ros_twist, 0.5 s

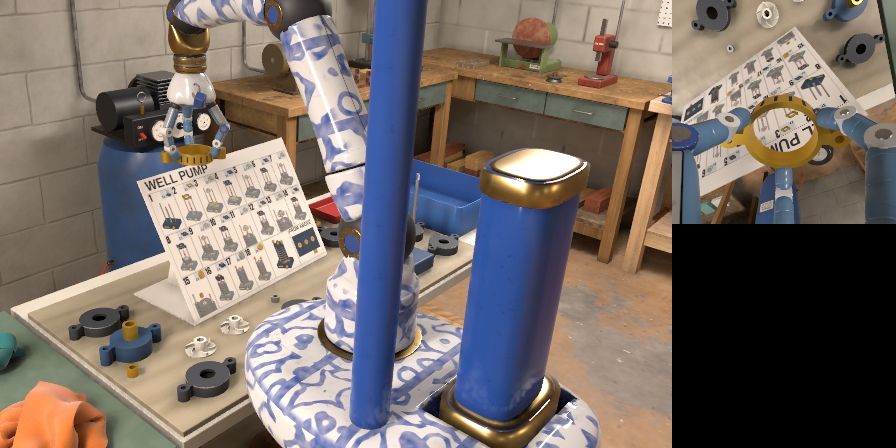R 558 -61 336, 0 0 -100, 85 53 0, 68, tips 0 -42 146, 36 20 146, -37 21 146. Base. Camera -469 722 737, 59 -70 -40, -75 -66 4

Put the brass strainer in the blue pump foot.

twist: {linear: {x: -0.115, y: -0.241, z: -0.020}, angular: {x: 0.00, y: 0.00, z: -0.62}}
gripper: {position: 0.053}
thumb: {thumb_x: 0.000, thumb_y: 0.000, thumb_z: 0.000}
index: {index_x: 0.000, index_y: 0.000, index_z: 0.000}
middle: {middle_x: 0.000, middle_y: 0.000, middle_z: 0.000}
cmd_vel: {linear: {x: 0.000, y: 0.000}, angular: {z: 0.000}}
